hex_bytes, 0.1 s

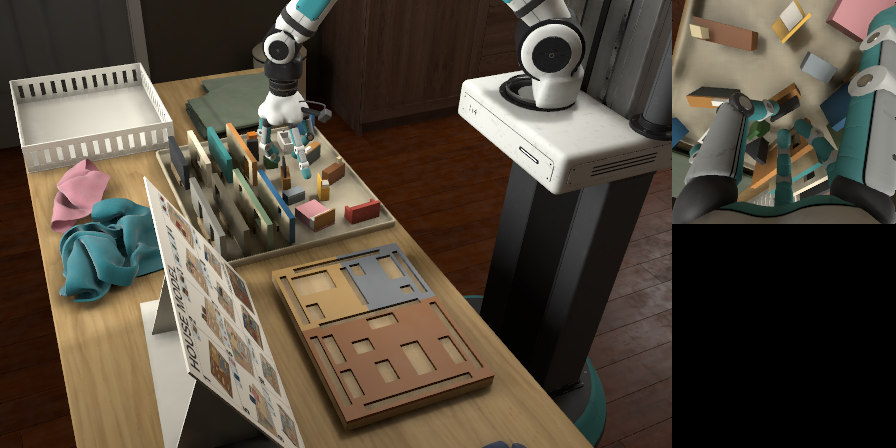R -87 782 1302, 0 100 0, -99 0 -17, 30, tips 0 -24 147, 112 -36 130, 14 18 147, -14 18 147, -112 -36 130. Base. Camera 867, 2 60 80, 100 -3 0

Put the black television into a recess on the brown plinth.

8097F781A800800800CDF800800800800800800800800800800800800800800800800800800
